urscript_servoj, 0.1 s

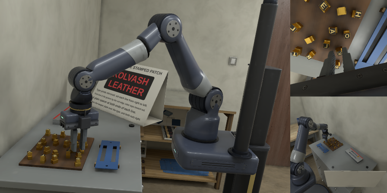R joints -31 48 68 0 63 83, 538 276 1001, 0 0 -100, -80 -61 0, 18. Torso joints 587. Base. Camera 377 1059 1379, -5 -97 -23, -99 2 11
servoj([-0.5335, 0.8464, 1.1900, -0.0045, 1.0909, 1.4556])
rq_move(213)
set_torso([0.587])
set_base([0.000, 0.000, 0.0000])

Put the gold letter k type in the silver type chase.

servoj([-0.5344, 0.8618, 1.1997, -0.0041, 1.0659, 1.4480])
rq_move(216)
set_base([0.000, 0.000, -0.0003])
